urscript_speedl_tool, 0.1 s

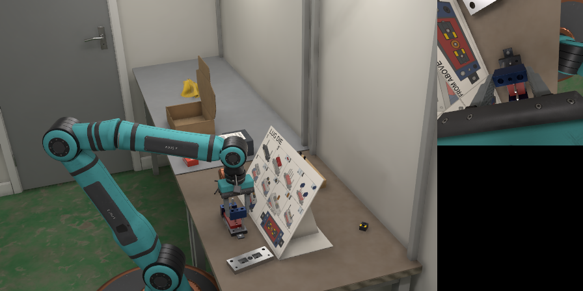R -3 1013 1486, 0 100 0, -96 0 -26, 58. Base. Camera 1108, -3 46 89, 100 6 0

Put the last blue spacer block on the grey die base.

speedl(in_tool([-0.002, -0.001, 0.020, 0.00, 0.00, 0.00]), a=5)
rq_move(144)
set_base([0.000, 0.000, 0.00])
